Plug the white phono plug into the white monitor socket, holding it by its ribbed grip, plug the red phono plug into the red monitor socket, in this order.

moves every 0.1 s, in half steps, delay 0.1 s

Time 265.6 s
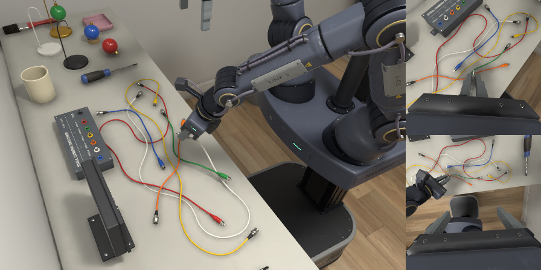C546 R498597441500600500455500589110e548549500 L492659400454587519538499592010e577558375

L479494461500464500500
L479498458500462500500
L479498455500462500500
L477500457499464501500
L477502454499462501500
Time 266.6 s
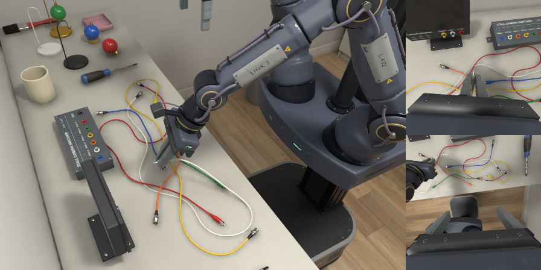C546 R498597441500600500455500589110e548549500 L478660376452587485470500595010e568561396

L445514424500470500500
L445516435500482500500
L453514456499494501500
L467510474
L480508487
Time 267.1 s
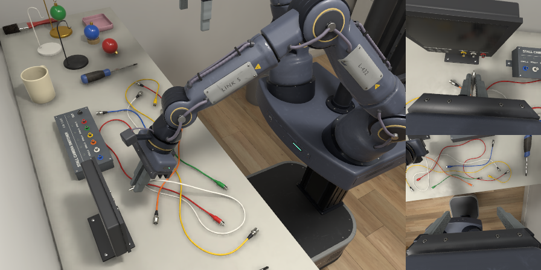C546 R498597441500600500455500589110e548549500 L465663360457587475451500587010e556572394

L491502495
hold
hold
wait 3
L503496500
hold
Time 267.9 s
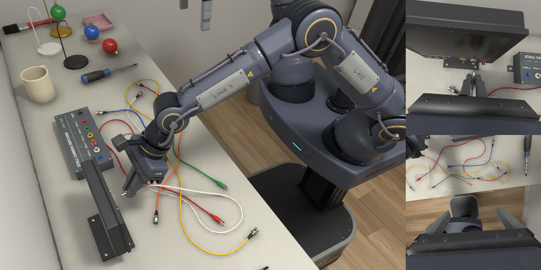C546 R498597441500600500455500589110e548549500 L462664358456586475451500587010e553575393

hold
hold
L497500494
L492502488
L491502489
L494500492
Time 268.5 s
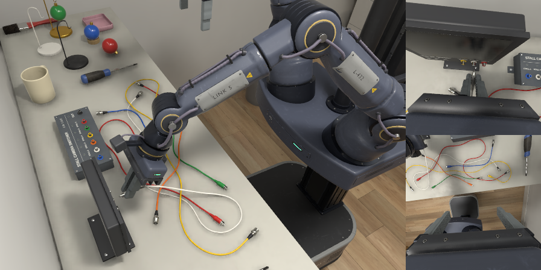C546 R498597441500600500455500589110e548549500 L461664357456586475451500587010e553576392

L496498496
hold
hold
L503498500500498500500
hold
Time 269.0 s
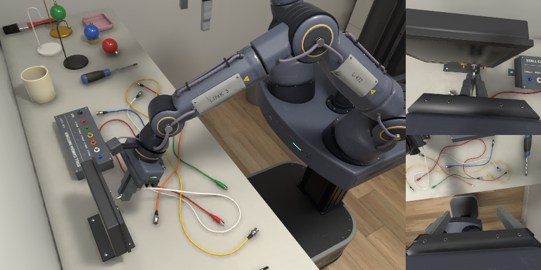C546 R498597441500600500455500589110e548549500 L460665356456586475451500587010e552577391

hold
hold
L499498499
L497498497
L494498495
L493498493
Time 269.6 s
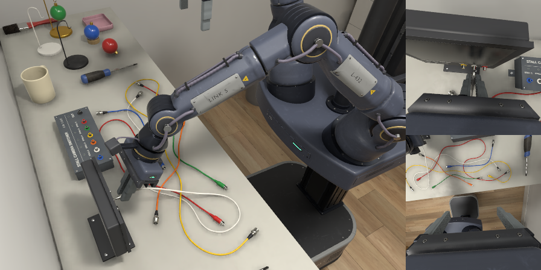C546 R498597441500600500455500589110e548549500 L459665356457587475450500587010e551577391

L491498495
L491496495
L490496493
L488496492
L487496491499502504500
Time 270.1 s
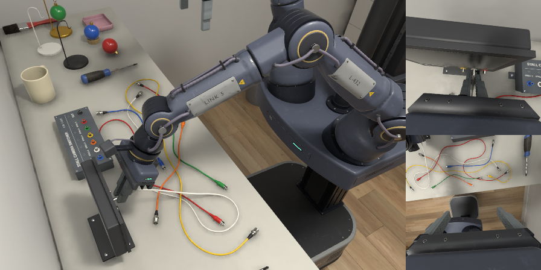C546 R498597441500600500455500589110e548549500 L457665354457587475450500587010e550580390

L484496491
L483496489
L484496491
L487496491
hold
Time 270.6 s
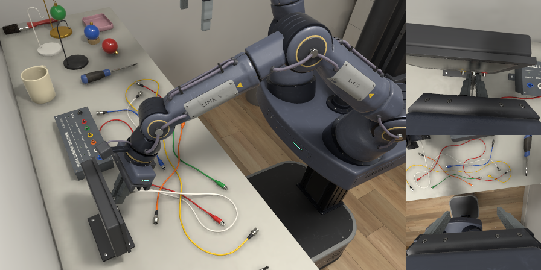C546 R498597441500600500455500589110e548549500 L456665354458587476451500587010e549581388

hold
L497496497
L506496503499500504500
L509496503
hold
hold
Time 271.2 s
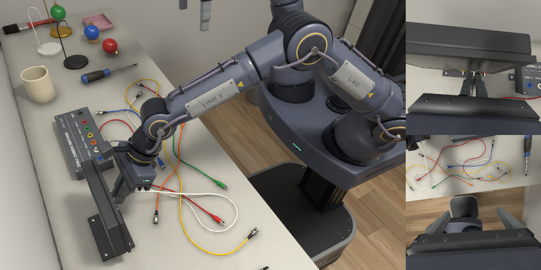C546 R498597441500600500455500589110e548549500 L456665354456586475451500587010e550580389

L506496503
hold
L504496501
L503496500501500499510
L503496500501500499507
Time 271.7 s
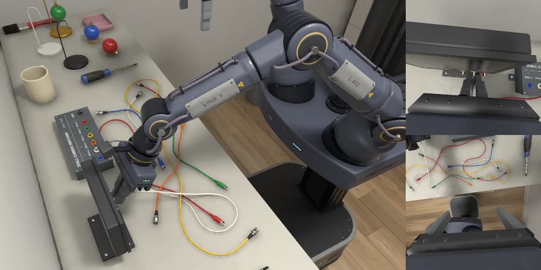C546 R498597441500600500455500589110e548549501 L456665354456586475451500587010e550580389

hold
hold
hold
hold
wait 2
L506488503
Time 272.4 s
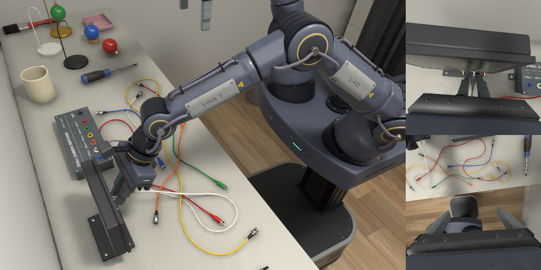C546 R498597441500600500455500589110e548549500 L456665354457587476451500587017e550580389

L514476505499498501505
L530458509499496501500
L544450508500492500500
L554456504500478500500
L554474498500466500500
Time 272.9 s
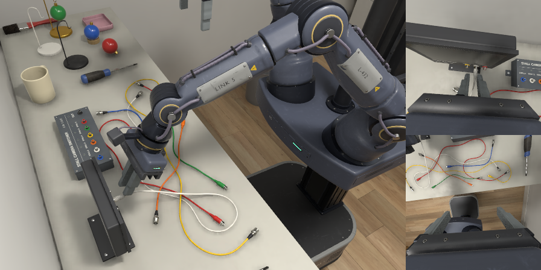C546 R498597441500600500455500589110e548549500 L463656355457586473446500584022e555573392

L547486497500462500500
L539492496500462500500
L537496496501462499500
L535496494499462499500
L537496493499460499500
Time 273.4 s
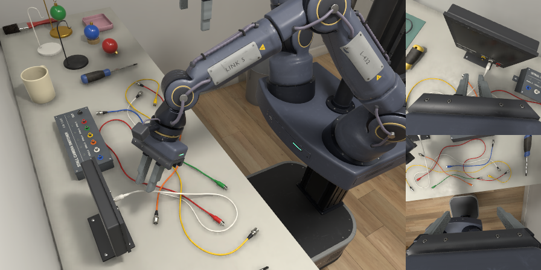C546 R498597441500600500455500589110e548549500 L474653355469587461421499561022e559570403

L538496494500460500500
L538496494500462500500
L535496494500462500500
L535498494500462500500
L535498494500462500500
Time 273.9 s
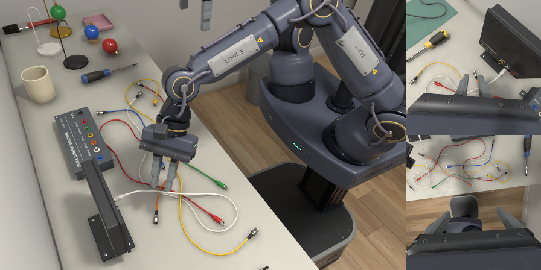C546 R498597441500600500455500589110e548549500 L483652353485587452404499529022e558572412

L537500496500462500500
L537500496500462500500
L535500494500462500500
L535502494501462499500
L537504493501462499500
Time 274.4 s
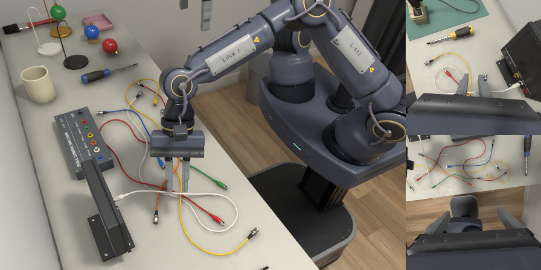C546 R498597441500600500455500589110e548549500 L492653352503587450400499494022e557576417

L538506494500462500500
L537506496499462499500
L534508496499464499500
L534510496500462500500
L534512496500462500500
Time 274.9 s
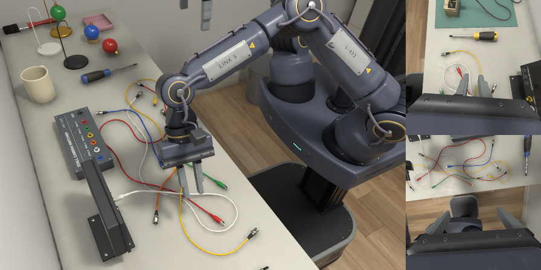C546 R498597441500600500455500589110e548549500 L501655351520586454408500460022e554580417

L531516496500462500500
L531520496500462500500e481524494
L531524496500462500500e481524494
L534530496500462500500e484522491
L537536496500470500500e488516492
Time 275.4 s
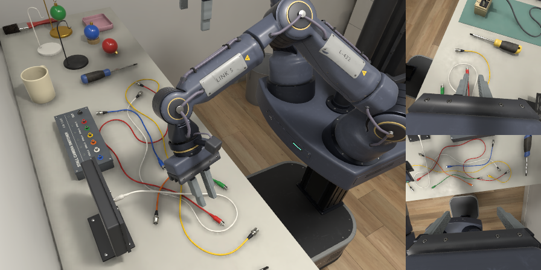C546 R498597441500600500455500589110e548549500 L509660351535586464428500430022e550584416

L537538496501480501500e491512497
L528530496500490500500
L520520496500496500500
L511510500
hold
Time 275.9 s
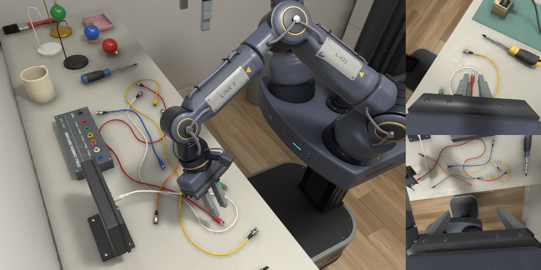C546 R498597441500600500455500589110e548549500 L516668350540586469438500421022e548587415

hold
hold
L501506499
L501516499
L501530499
L501538499500502500500
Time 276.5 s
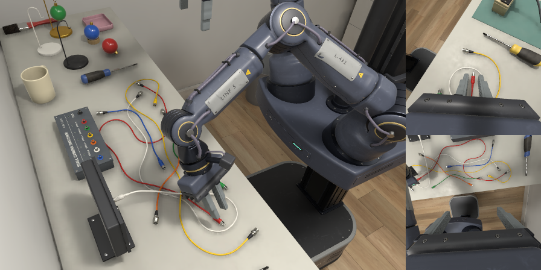C546 R498597441500600500455500589110e548549500 L516671350539586469438500422022e547588415

L503538500
L503532500
L503522500
L503512500
L501506499
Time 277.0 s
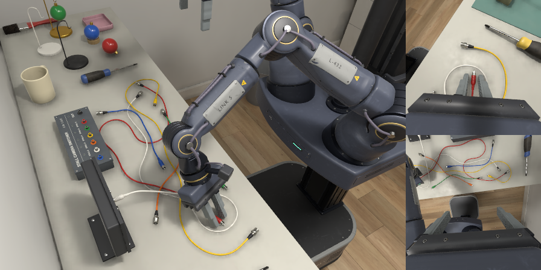C546 R498597441500600500455500589110e548549500 L516679350539586468437500422022e545593415

hold
hold
L501502499501500501478
hold
hold
L503502500500500500500
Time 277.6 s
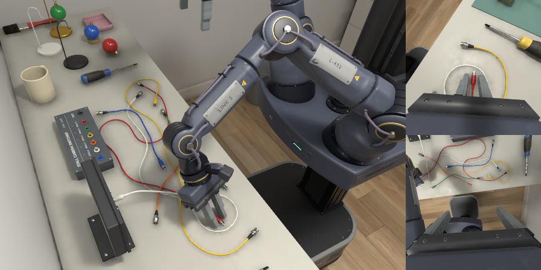C546 R498597441500600500455500589110e548549500 L516679349539587469437500422017e545593415

hold
hold
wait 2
L504492501
L503478503
L494454503500508500500
